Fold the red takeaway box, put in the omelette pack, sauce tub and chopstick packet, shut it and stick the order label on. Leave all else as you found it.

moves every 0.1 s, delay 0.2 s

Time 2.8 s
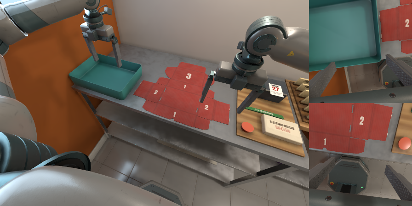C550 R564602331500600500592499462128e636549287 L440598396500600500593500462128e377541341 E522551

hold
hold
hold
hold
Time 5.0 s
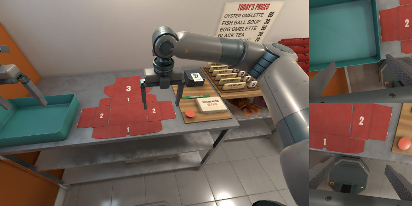C545 R507604349500600500599500512124e590551346 L367599345500600500599500513128e339543265 E493546

R502524547500500500460 L537532542
R502524547501500500460 L538532541
R502522546501500501460 L538532540501500500460
R501523546501500501469 L537531540501500500460e530512547
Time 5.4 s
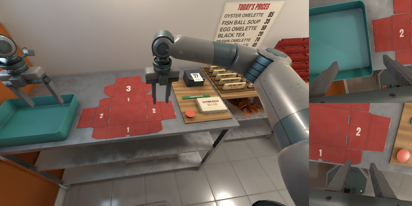C545 R507611363501600499599500512034e589554346 L378610357500600499599500513099e344546277 E493546

R502523546 L538531541501500500460e533512547
R502523547 L537532541501500500460e535512545
R501523547 L537532541501500501466
R501523547 L537532541
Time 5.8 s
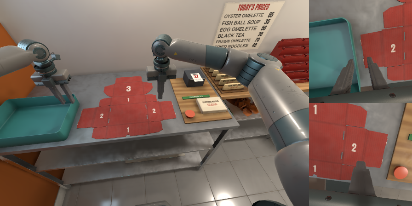C545 R507620379500600499599500513000e586559347 L391621372501600499599500513020e354550293 E493546

R501523547 L538531541
R501523547 L538531541
R501522545 L537531539
R501520540 L532527535
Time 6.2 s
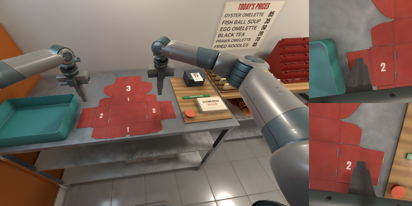C545 R507627395500600499599500513000e579561348 L403632386500600499599500513000e367554307 E493546

R501516532 L526524528501501500500
R501509520 L516524517
L508526507
L502525501
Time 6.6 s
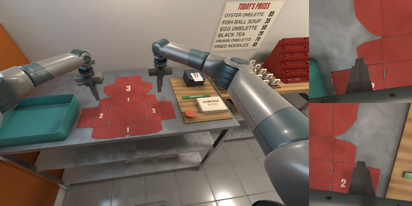C545 R507634409500600499599500513000e569564349 L414642397500600499599500512000e382561318 E493546

L501520499
L501512499
L501506499
hold
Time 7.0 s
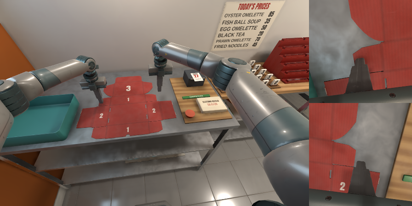C545 R507635410500600500599500513000e567564349 L415649399500600500599500512000e386566320 E493546

hold
hold
hold
R500511500
R500523500
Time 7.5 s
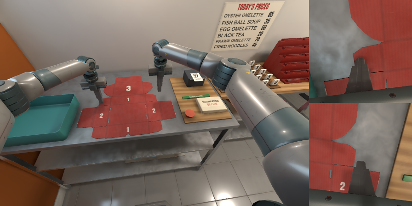C545 R507635411500600500599500512000e567564350 L415649400500600500599500512000e386566321 E493546

R500533500
R501535500
R501531499
R501524499
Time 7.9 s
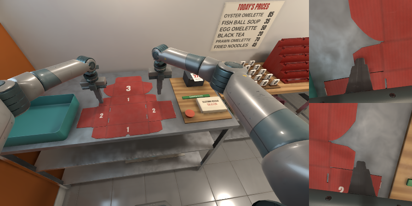C545 R507643411500600500599500512000e566567349 L415649400500600500599500512000e386566321 E493546

R498515499
R494506499
R492501499
R490501499
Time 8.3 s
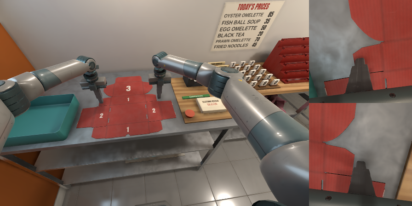C545 R507650411500600500599500512000e564572349 L415649400500600500599500512000e386566321 E493546

R492497499500500502500
R494493498500500505500
R495488498499500512500
R493483498498500518500
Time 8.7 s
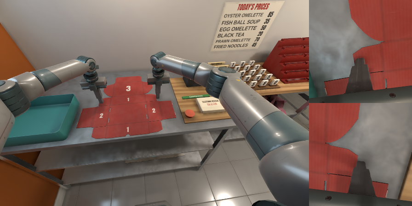C545 R505650411500600500599500512000e562572349 L415649400500600500599500512000e386566321 E493546

R490481498497500522500
R485480497497500523500
R479481497497499521500
R471481496498499516500
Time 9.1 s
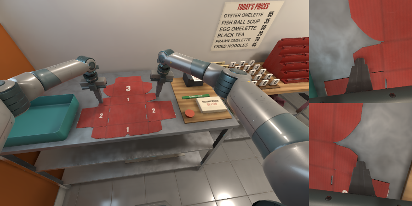C545 R504645411481598498597520512000e571573348 L414649400499600500599501512000e386566321 E493546

R462484494499499507500
R457487493500500497500
R457491493502500489500
R458499494502500484500 L501505498e503501500
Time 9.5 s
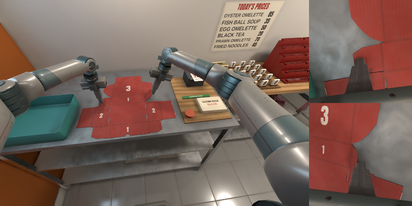C545 R494639410466594496593535512000e573575347 L414649400499600500599501512000e386566321 E493546

R461510494503500482500 L501498498e502496501
R465519495503500482500 L499491497
R474528496502500485500 L485491495
R483530496502500488500 L471493494
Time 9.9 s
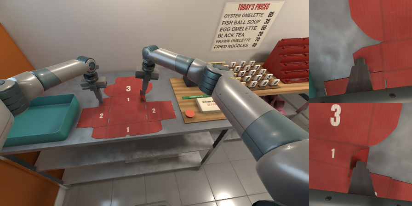C545 R480640408483599498598517512000e555570349 L415650399500600500599500512000e387566320 E493546

R492522496 L472502494
L484509496
L500509498
L508505500
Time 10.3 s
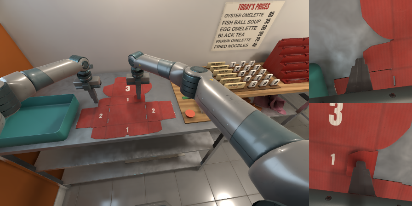C545 R475648407497600500599504513000e537571347 L407649398500600500599500512000e382565318 E493546

R501505498 L510502501
L510500501
L510496501501500498500
R500505498 L510492501501500494500
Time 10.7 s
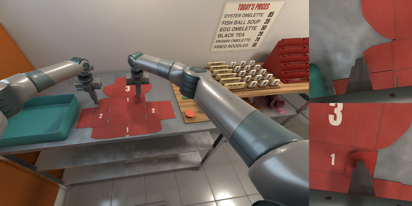C545 R474648407497600500599503512000e536571347 L408650398499600500599501512000e383566318 E493546

L511487501502500487500
L513484501503500481500
L516482501503500477500
L519481501503501476500
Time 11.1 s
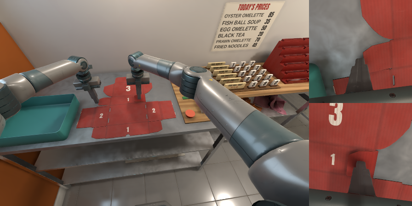C545 R475648407497600500599503512000e537571347 L409648398506600501599493513000e382566317 E493546

L526480502503501479500e494505495
L533482503502501484500
L542485505501501493500
L544488505500500502500
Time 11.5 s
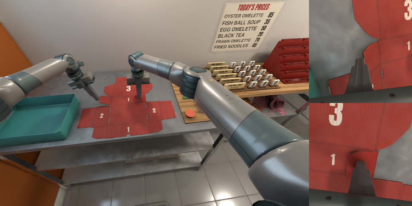C545 R476648408497600500599503512000e537571347 L413641399530595504594469512000e376568313 E493546

L543491505499500511500
R501503498 L543498504498500516500
R504492498499501503500 L540509504498500518500
R510480499499500506500 L535518504498500518500
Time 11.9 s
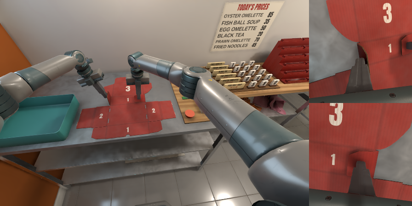C545 R474648407497600500599503513000e536571347 L427638401527596503595473512000e380566316 E493546

R522468501 L527527502498500515500e545503522
R532463503 L519530501499500511500
R527473501 L511522499499500507500
R515485500 L504512499500500503500
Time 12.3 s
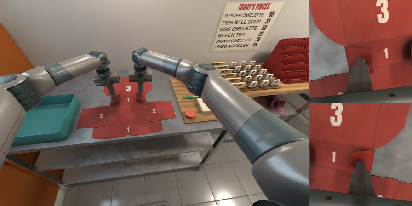C545 R479642407492600499599508513000e544569347 L438645401508600501599492512000e394564324 E493546

hold
hold
hold
hold
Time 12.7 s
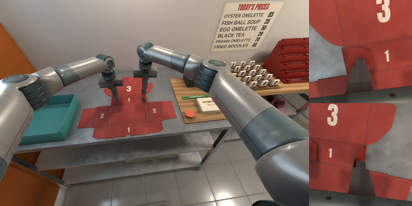C545 R484637408491600499599509513000e551566349 L440648402503600501599497512000e399566327 E493546

hold
hold
R501499499
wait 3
R518498495 L499492498500500497500
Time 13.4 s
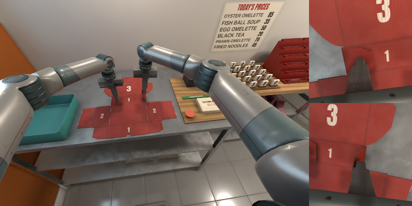C545 R484637408492600499599508513000e551566349 L440648402503600501599496513000e399566327 E493546

R534497490500500499500 L494480498501500495500
R546498481 L482467496501500495500
R544498471500500498500 L469462493
R537500462 L457471483500500499500
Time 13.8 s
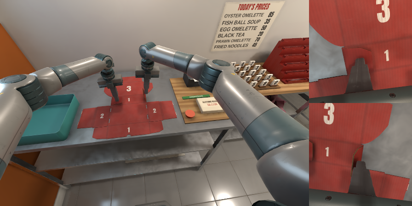C545 R489637406492600499599508513000e557566349 L440647402506600500599494513000e398565325 E493546

R529502457500500498500 L453484473499500501500e461490479
R523505453 L460495460499500502500e456494473
R520505451499500498500 L474500449e455496469
R520505451499500498500 L488503441499500502500e458499468
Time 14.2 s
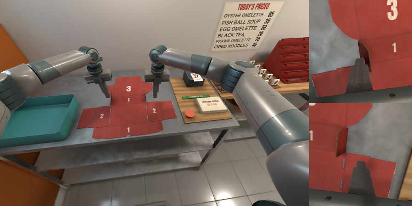C545 R501637396494600500599506513000e576567347 L426637397508600501599492512000e384560320 E493546

R520505451499500498500 L499504438499500502500e465501471
R520507451499500498500 L504505437499500503500e470501473
R519510451499500498500 L506506436499500503500e474501475
R516515452 L506507437
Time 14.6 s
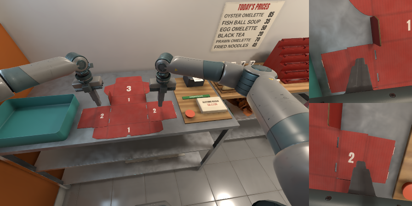C545 R508639380496600501599504513000e589568344 L420637379505600501599495512000e369559309 E493546

R512519455500500498500 L506510438499500502500
R508520462 L506518441499500502500
R505518472500500498500 L506527447498500502500
R503517484 L504530464
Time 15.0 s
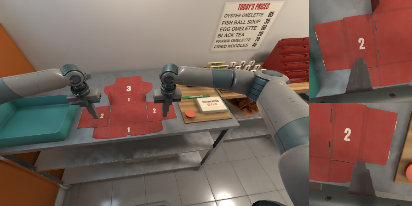C545 R514643364498600501599502512000e597572341 L422640358502600501599498513000e359559299 E493546

R501516492 L503529481499500501500
R498512497 L501519494e502508501
R495505499
R493501499
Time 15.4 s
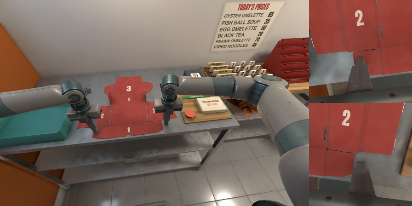C545 R515650356500600501599500512000e598576340 L423649345500600500599500513000e356564295 E493546

R491500498
R492497498499500502500
R494492499499500505500
R495487499498500512500
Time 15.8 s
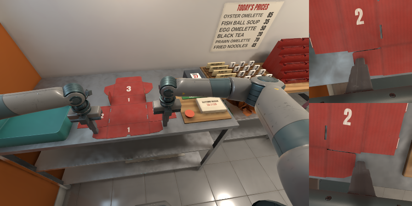C545 R513651357500600500599500512000e596577341 L422650345499600500599501513000e356564296 E493546

R493483499498500518500
R490482498497500522500
R485481498497500523500
R478480497498500521500
